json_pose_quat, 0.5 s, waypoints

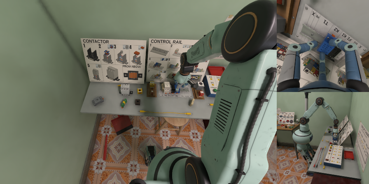R 466 -58 45, 0 -12 -99, -2 99 -12, 38, tips 0 -25 145, 25 13 146, -24 12 146. Base. Camera 39 213 673, 51 2 -86, 4 -100 0
{"arm": {"position": [0.466, -0.058, 0.045], "rotation": [0.001, -0.008, 0.998, -0.058], "gripper": 0.038, "thumb": [0.000, -0.025, 0.145], "index": [0.025, 0.013, 0.146], "middle": [-0.024, 0.012, 0.146]}, "base": [0.000, 0.000, 0.000]}

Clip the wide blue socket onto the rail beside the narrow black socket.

{"arm": {"position": [0.465, -0.057, 0.036], "gripper": 0.023, "index": [0.021, 0.012, 0.145], "middle": [-0.020, 0.011, 0.145]}}
